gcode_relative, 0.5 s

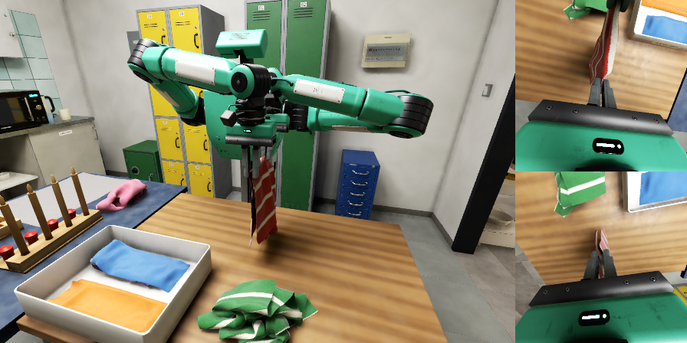R 554 172 289, 3 1 -100, -1 -100 -1, 10. L 419 176 288, 32 0 -95, -1 -100 0, 4. Base. Camera 1081 338 516, -89 -25 -38, -27 96 0

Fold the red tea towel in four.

T1 G91 G1 X-6.8 Y3.5 Z-18.6 A-0.1 B0.8 C0.0 S5.5
T2 G91 G1 X-6.2 Y3.0 Z-18.2 A-0.1 B0.8 C0.0 S4.1
